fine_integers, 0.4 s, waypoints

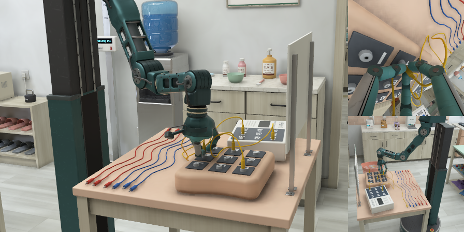R 448 -160 99, -9 57 -81, -7 81 58, 10, tips 0 -9 149, 12 7 152, -14 8 152. Base. Camera 912 -1449 552, -39 89 -24, 92 39 -4
44786,-16032,9862,1489,-29316,-9333,953,0,-863,14880,1225,707,15202,-1422,821,15169,0,0,0

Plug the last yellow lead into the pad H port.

44819,-15748,10461,1723,-29170,-9808,2218,0,-1775,15130,1810,1056,15255,-1863,1074,15215,2,0,1
